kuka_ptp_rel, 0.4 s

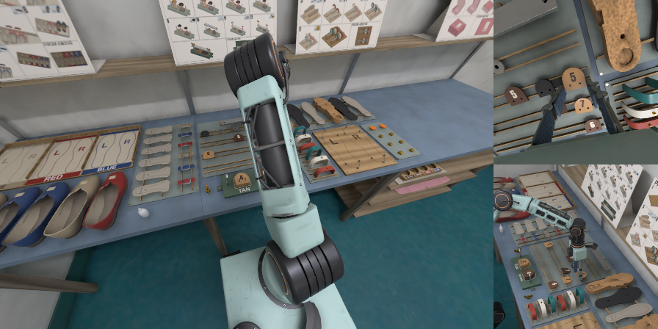R joints -9 45 -39 78 29 67 -30, 591 -152 40, 0 0 -100, -5 -100 0, 49. Torso joints 207. Base. Camera -5 116 553, 62 -16 -77, -25 -97 0

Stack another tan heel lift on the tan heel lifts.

PTP_REL {A1 -9.05, A2 -11.50, A3 -2.43, A4 15.06, A5 -4.57, A6 -4.39, A7 2.43}
GRIP(38.5)
